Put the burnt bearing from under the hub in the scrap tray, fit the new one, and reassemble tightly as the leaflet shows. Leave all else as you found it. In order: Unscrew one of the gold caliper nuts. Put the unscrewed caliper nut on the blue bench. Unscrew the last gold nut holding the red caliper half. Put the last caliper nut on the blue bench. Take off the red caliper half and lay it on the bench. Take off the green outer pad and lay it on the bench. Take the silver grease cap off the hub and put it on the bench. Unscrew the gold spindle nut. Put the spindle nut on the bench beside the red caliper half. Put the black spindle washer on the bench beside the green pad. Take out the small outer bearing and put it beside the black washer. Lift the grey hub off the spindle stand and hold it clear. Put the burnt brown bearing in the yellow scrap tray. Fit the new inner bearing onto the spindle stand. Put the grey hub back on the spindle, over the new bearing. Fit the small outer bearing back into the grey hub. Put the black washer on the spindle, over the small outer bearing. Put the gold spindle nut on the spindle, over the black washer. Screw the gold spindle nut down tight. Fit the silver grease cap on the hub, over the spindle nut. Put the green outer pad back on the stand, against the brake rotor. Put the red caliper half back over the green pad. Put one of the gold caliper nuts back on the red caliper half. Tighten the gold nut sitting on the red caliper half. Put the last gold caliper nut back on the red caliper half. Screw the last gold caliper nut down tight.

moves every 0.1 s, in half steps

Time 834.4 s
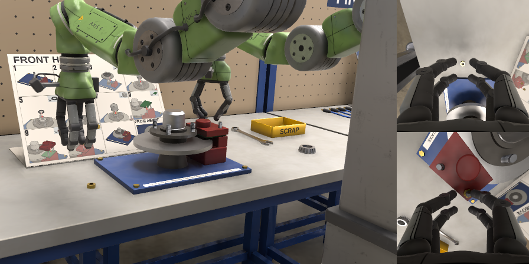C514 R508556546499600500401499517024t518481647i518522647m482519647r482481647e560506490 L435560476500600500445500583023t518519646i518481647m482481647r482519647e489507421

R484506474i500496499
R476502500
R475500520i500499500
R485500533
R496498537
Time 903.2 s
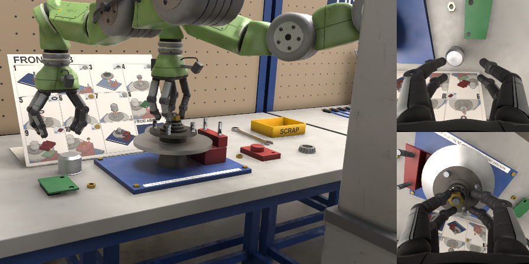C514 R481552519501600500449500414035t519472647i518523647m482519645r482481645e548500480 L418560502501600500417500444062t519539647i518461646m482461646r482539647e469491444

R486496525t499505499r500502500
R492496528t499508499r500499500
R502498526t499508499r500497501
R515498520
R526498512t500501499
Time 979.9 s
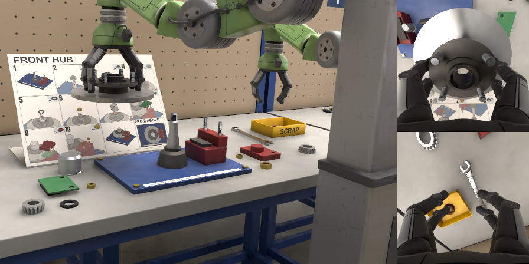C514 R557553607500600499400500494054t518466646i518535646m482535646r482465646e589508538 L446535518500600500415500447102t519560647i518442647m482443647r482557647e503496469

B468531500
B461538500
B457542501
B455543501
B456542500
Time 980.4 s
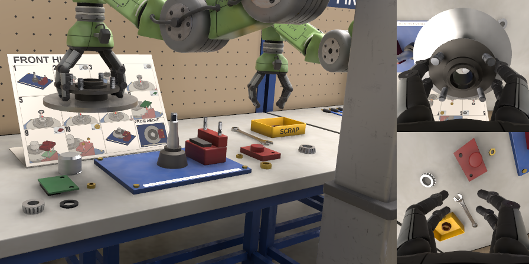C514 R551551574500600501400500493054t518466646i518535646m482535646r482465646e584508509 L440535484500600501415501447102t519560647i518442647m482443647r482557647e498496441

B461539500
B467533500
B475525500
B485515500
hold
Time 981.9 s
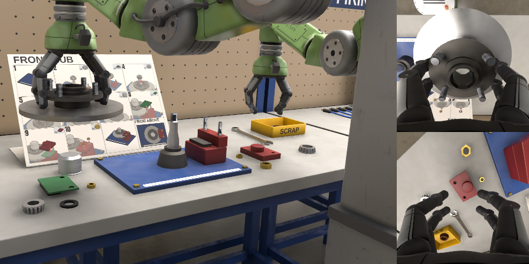C514 R547552557500600500400500493054t518466646i518535646m482535646r482465646e579508488 L436535467500600500415500447102t519560647i518442647m482443647r482557647e493496419

R532512511500494502500i500502500m500502500r500498500
R554524520500490502500t500498500
R573534529500486500500
R586544535500484500500
R594548542500484500500
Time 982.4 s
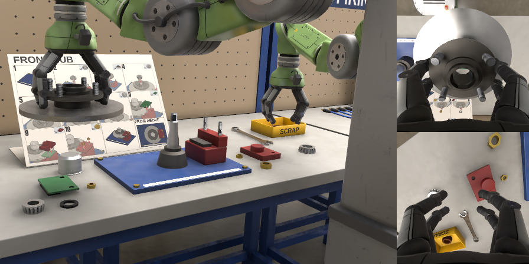C514 R563561565500600499402500482057t518463646i518537646m482537646r482463646e584510491 L436535466500600500415500447102t519560647i518442647m482443647r482557647e493496419

R592550542502484500500
R587546539502484500500
R574538533502486500500
R561528525502488500500 L504476497
R543518516502492500500
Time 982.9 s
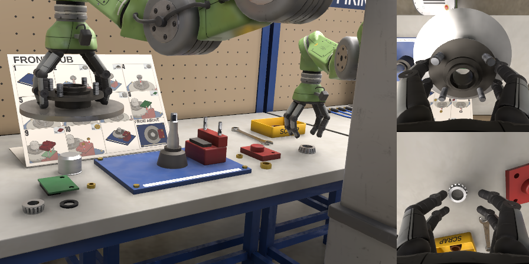C514 R582572574500600499405500469058t518463646i518537646m482537646r482463646e589511497 L436535467500600500415500447102t519560647i518442647m482443647r482557647e493496419

R530510508502496500500
R514504502
R508500499
hold
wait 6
R502500498
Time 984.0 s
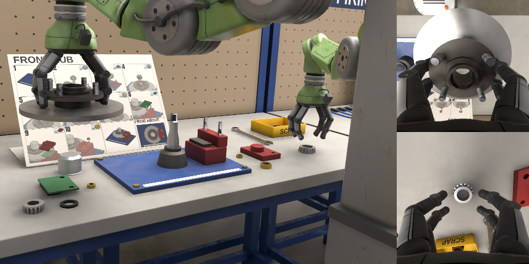C514 R584573575500600500405500469058t518463646i518537646m482537646r482463646e590511498 L436535467500600500415500447102t519560647i518442647m482443647r482557647e493496419

hold
hold
hold
R506510497500498502500
R506522497
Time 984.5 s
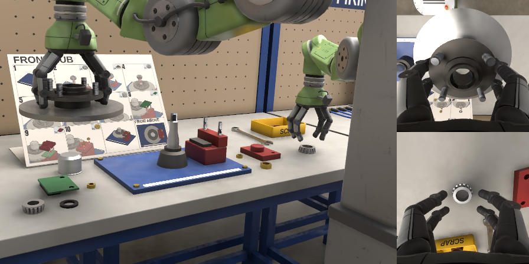C514 R584575575500600500405500468058t518463646i518537646m482537646r482463646e590511498 L436535467500600500415500447102t519560647i518442647m482443647r482557647e493496419

R506534497
R504538497
R504532497
R504518497
R505508495
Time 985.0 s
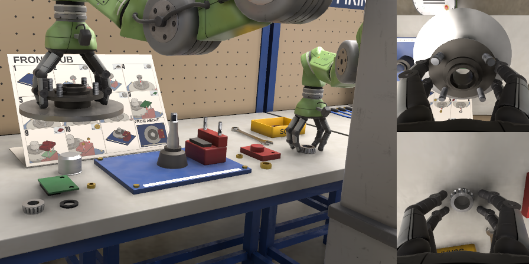C514 R583583575500600499405500468058t518463646i518537646m482537646r482463646e590513498 L436535467500600500415500447102t519560647i518442647m482443647r482557647e493496419

hold
hold
hold
Rt500503500i500497500m500497500r500503500
Rt500508500i500492500m500492500r500508500
Rt500512500i500488500m500488500r500512500
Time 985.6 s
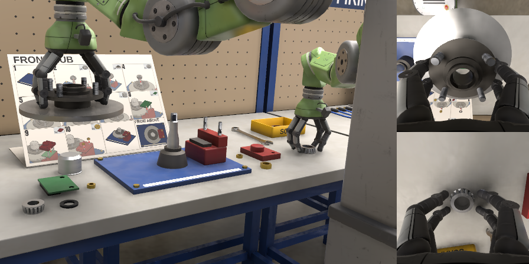C514 R584583575500600500405500468048t518468646i518533646m482533646r482467646e590513498 L436535467500600500415500447102t519560647i518442647m482443647r482557647e493496419

Rt500512500i500488500m500488500r500512500
Rt500511500i500488500m500488500r500512500
Rt500501500i500499500m500499500r500501500
Rt500505498i500491497m500491497r500509497
Rt500512495i500482493m500482493r500518493
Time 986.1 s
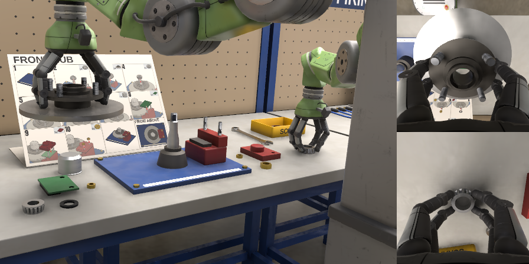C514 R584583575500600500405500468031t519477646i518524646m482524646r482476646e590513498 L436535467500600500415500447102t519560647i518442647m482443647r482557647e493496419

Rt500515493i500478491m500478491r500522491
Rt500514494i500480492m500479492
hold
hold
R504484497
R504466497
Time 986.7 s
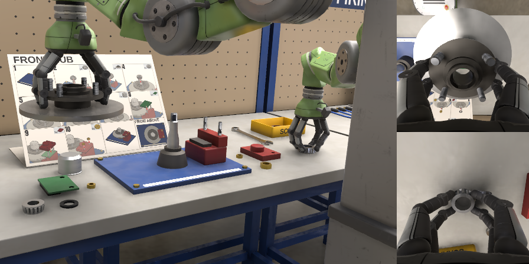C514 R583582575500600500405500468029t519478645i518523645m482523645r482477645e590513498 L436535467500600500415500447102t519560647i518442647m482443647r482557647e493496419

R506444499
R504432497
R490436489
R473448480
R448462468
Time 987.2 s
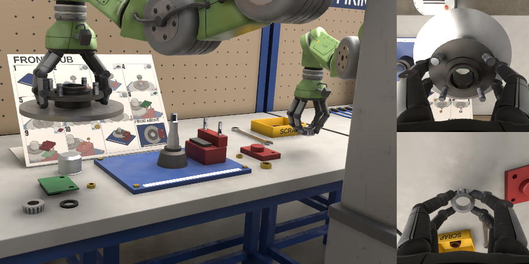C514 R580568573500600500405500468029t519478645i518523645m482523645r482477645e589510496 L436535467500600500415500447102t519560647i518442647m482443647r482557647e493496419

R428468457
R417470448
R415468447
R413468447
R413468447
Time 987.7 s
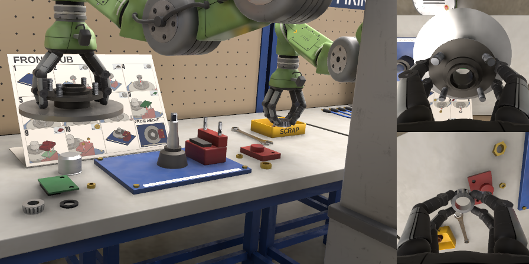C514 R558560561500600500405500468029t519478645i518523645m482523645r482477645e583511488 L436535467500600500415500447102t519560647i518442647m482443647r482557647e493496419

R415468449
R415470447
R413468447e470484492
R413468447e469482495
R415468447
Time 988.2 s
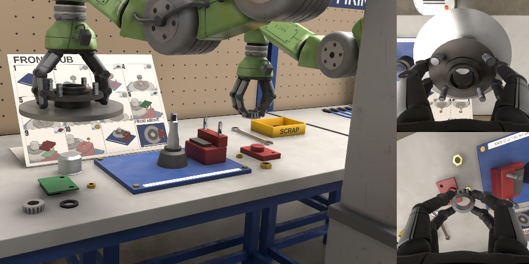C514 R534552547500600500405500468029t519478645i518523645m482523645r482477645e576508484 L436535467500600500415500447102t519560647i518442647m482443647r482557647e493496419

R415468447
R415468449
R415466449
R415466449
R415468449
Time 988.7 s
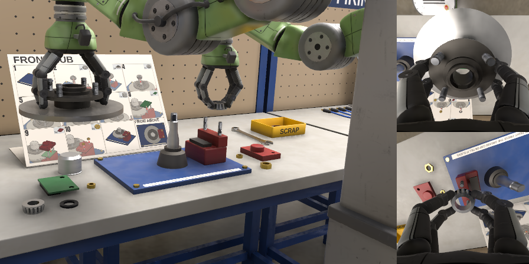C514 R509545533501600500405501468029t519478645i518523645m482523645r482477645e565504484 L436535467500600500415500447102t519560647i518442647m482443647r482557647e493496419

R417468448
R421468450
R430472454
R443480462
R461500474
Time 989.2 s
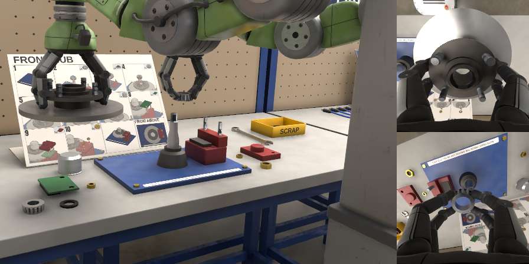C514 R488538521501600500405501468029t519478645i518523645m482523645r482477645e552499483 L436535467500600500415500447102t519560647i518442647m482443647r482557647e493496419

R479520481
R494526489
R503518495
R508508499t499512496i501480493m501480492r501520492
hold
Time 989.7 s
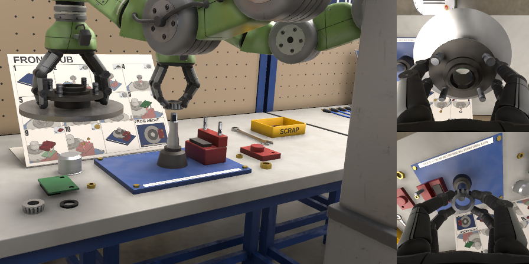C514 R484544519500600500405500468029t519478645i518523645m482523645r482477645e550502483 L436535467500600500415500447102t519560647i518442647m482443647r482557647e494496419

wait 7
R508496497
hold
hold
hold
hold
hold
R510494498
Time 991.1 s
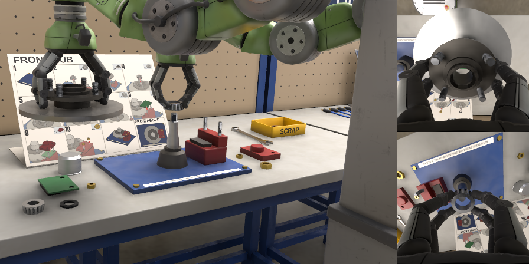C514 R484544519500600500405500468029t518478645i518523645m482523645r482477645e550502483 L436535467500600500415500447102t519560647i518442647m482443647r482557647e493496419

hold
hold
hold
R508500501
R509506503502502502500
R508510501
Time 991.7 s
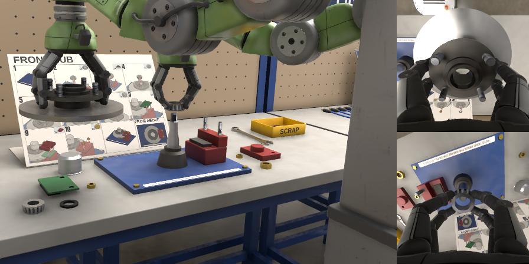C514 R484545520500600500405500468029t518478645i518523645m482523645r482477645e551503483 L436535467500600500415500447102t519560647i518442647m482443647r482557647e493496419

R508510497
R508514497
R508518497
R508532497
R506546497
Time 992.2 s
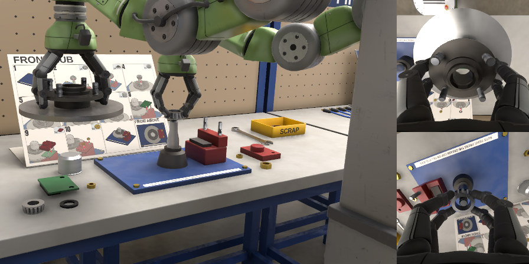C514 R485551520500600501405500469029t518478645i518523645m482523645r482477645e552506482 L436535467500600500415500447102t519560647i518442647m482443647r482557647e493496419

R506552497
R506550499
R508550499
R508550499
R508534497
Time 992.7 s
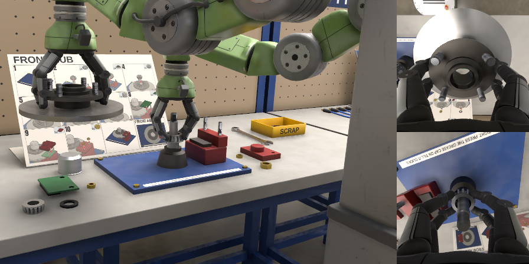C514 R484566520500600501405500469029t518478645i518523645m482523645r482477645e553510481 L436535467500600500415500447102t519560647i518442647m482443647r482557647e493496419

R508516497
R508504497
hold
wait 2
Rt500506498i500490497m500489497r500510497
Rt500501500i500499500m500499500r500501500
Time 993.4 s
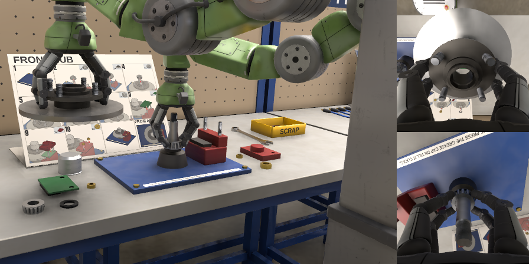C514 R484569520499600501405500469030t518477645i518523645m482523645r482477645e553511481 L436535467500600500415500447102t519560647i518442647m482443647r482557647e493496419

Rt500499500i500501500m500501500r500499500
Rt500498500i500501500m500501500r500499500
R508496497t500498500i500502500m500502500r500498500
Rt500497500i500502500m500502500r500498500
Rt500491500i500509500m500509500r500490500
Rt500490500i500509500m500511500
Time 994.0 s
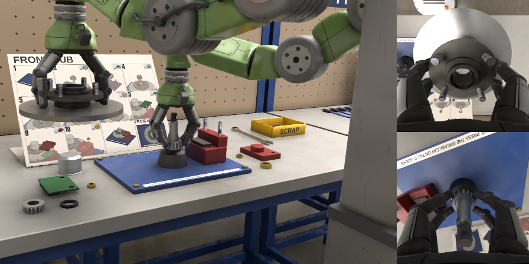C514 R485569520499600501405500469039t519472646i518528646m482529646r482472646e553511481 L436535467500600500415500447102t519560647i518442647m482443647r482557647e493496419

Rt500492501m500509501r500492501
Ri500504501m500504501
hold
Rm500499500
hold
R506494497
R506482497
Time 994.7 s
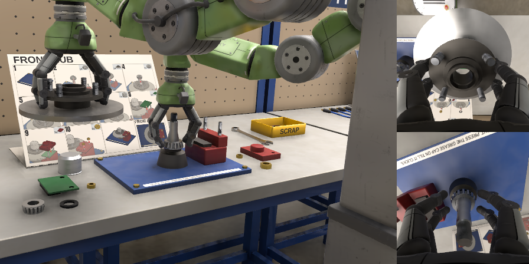C514 R485568520500600501405500469055t519464647i518536647m482536647r482464647e553511481 L436535467500600500415500447102t519560647i518442647m482443647r482557647e493496419

R506464497
R508436499
R508412499
R506400497
R506402497e481448511 L508474501
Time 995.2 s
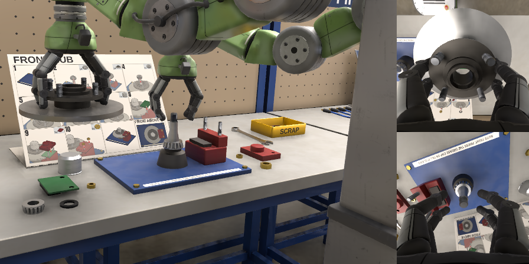C514 R485549520499600501405499469055t519464647i518536647m482536647r482464647e552506482 L436535467500600500415500447102t519560647i518442647m482443647r482557647e493496419

R510416500e485450510 L516474510
R519438505 L528474522
R539466518498504498500 L543472540
R562488535500506498500e526488510 L557470554
R583502550500508500500e540496510 L565470565
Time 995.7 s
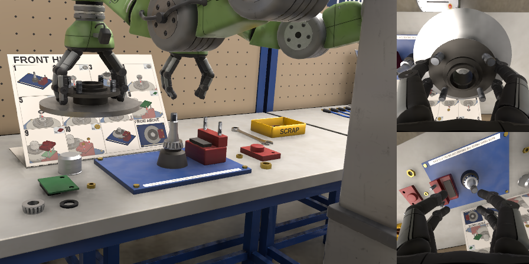C514 R493539525500600501404500471055t519464647i518536647m482536647r482464647e555499484 L445534477500600500416500446102t519560647i518442647m482443647r482557647e495494421

R596506556500510500500 L567470566
R600506557500512500500 L567470564
R600508557500512498500 L565468563502498500500
R598508557500512498500 L565470563
R598508557502510500500 L563468563
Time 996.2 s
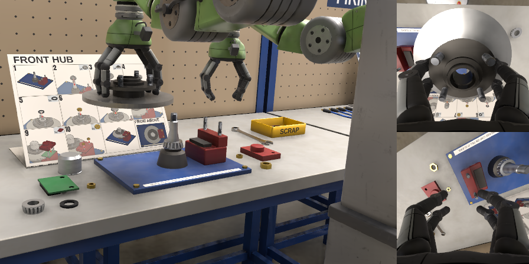C514 R518541542499600500402499482055t519464647i518536647m482536647r482464647e567501486 L461533495500600500416500446102t519560647i518442647m482443647r482557647e497491428

R598508557502510500500 L563470563e503480546
R598508557500510498500 L565468565502500500500e504492548
R596508556500510498500 L567468564e506488550
R591506552502510500500 L565468563e508468551
R578504542502510500500 L560470561502500500500
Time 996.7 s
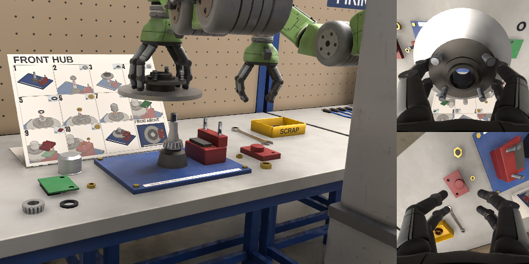C514 R542544558499600500400499491055t519464647i518536647m482536647r482464647e576503490 L478531513500600499416499445102t519560647i518442647m482443647r482557647e499489439

R562502533502508500500 L555476554
R542500520502504498500 L542492538
R526500510502502498500 L526506522
R512498500 L509510505
L500500498
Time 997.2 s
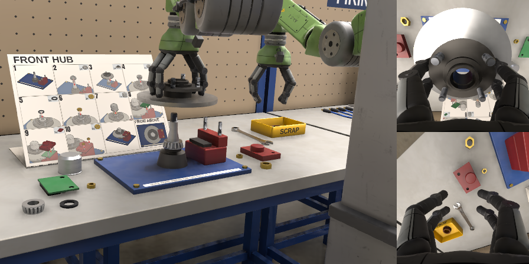C514 R550545563500600500400500494055t519464647i518536647m482536647r482464647e579503493 L486537521500600499416499445102t519560647i518442647m482443647r482557647e502489447

L497488492
hold
hold
R503496495
hold
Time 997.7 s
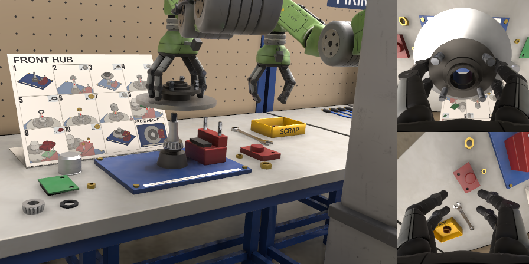C514 R550545563500600501400500494055t519464647i518536647m482536647r482464647e579503493 L485538521500600500416500445102t519560647i518442647m482443647r482557647e502490446

hold
hold
L501476496
hold
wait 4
R499496492
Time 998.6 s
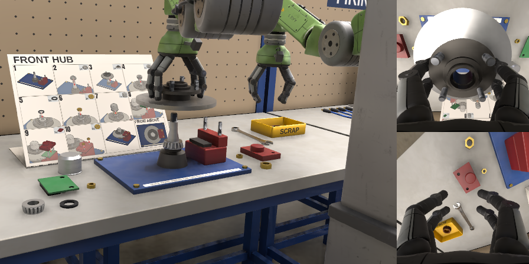C514 R550545563500600501400500494055t519464647i518536647m482536647r482464647e579503493 L485538521500600500416500445102t519560647i518442647m482443647r482557647e502490446

hold
hold
hold
R501496494 L501484492
L498492490502498500500
L496496490
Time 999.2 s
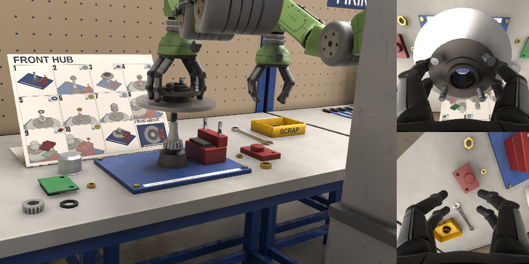C514 R549545563500600500400500494055t519464647i518536647m482536647r482464647e579503493 L485540521500600500417500445102t519560647i518442647m482443647r482557647e502491445

L496494490
L499490492
L501490494
L503492495
L503500495
